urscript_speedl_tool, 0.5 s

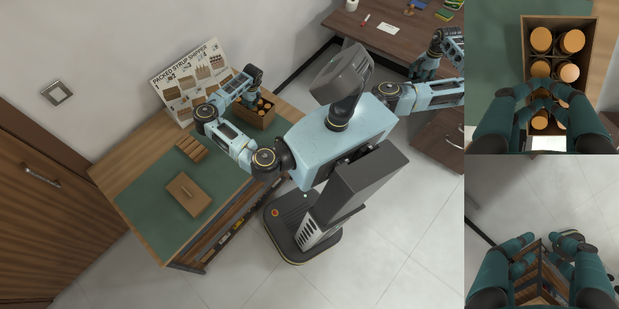R 741 979 866, 0 100 0, 16 0 -99, 20, tips 19 -18 131, 19 18 131, -19 18 131, -19 -18 131. L -29 1012 810, -8 99 9, 64 -1 77, 0, tips 19 6 131, 19 -7 131, -19 -3 129, -19 10 130. Base. Camera 1148, -11 88 47, 99 12 0

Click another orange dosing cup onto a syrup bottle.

speedl(in_tool([-0.001, -0.002, 0.000, 0.00, 0.00, 0.00]), a=5) # right
rq_move(209) # right
set_thumb([0.000, 0.000, 0.000]) # right
set_index([0.000, 0.000, 0.000]) # right
set_middle([0.000, 0.000, 0.000]) # right
set_ring([0.000, 0.000, 0.000]) # right
speedl(in_tool([0.006, 0.018, -0.039, 0.00, 0.00, 0.00]), a=5) # left
rq_move(255) # left
set_thumb([0.000, 0.000, 0.000]) # left
set_index([0.000, -0.002, 0.001]) # left
set_middle([0.000, 0.000, 0.000]) # left
set_ring([0.000, 0.000, 0.000]) # left
set_base([0.000, 0.000, 0.000])
